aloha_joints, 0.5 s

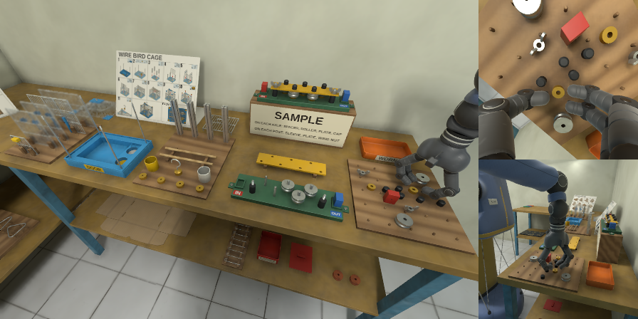R joints 117 46 -123 105 -73 14 96, 752 -334 23, 0 0 -100, 64 77 0, 27, tips 0 -26 158, 15 24 160, -15 23 160. Torso joints 581. Camera 134 24 544, 69 27 -67, 36 -93 -1
[2.043, 0.804, -2.149, 1.841, -1.267, 0.249, 1.676, 0.18, 0.000, -0.026, 0.158, 0.015, 0.024, 0.160, -0.015, 0.023, 0.160, 0.581]

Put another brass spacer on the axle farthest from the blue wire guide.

[2.022, 0.811, -2.149, 1.844, -1.251, 0.227, 1.677, 0.15, 0.000, -0.023, 0.159, 0.015, 0.021, 0.160, -0.015, 0.022, 0.159, 0.581]
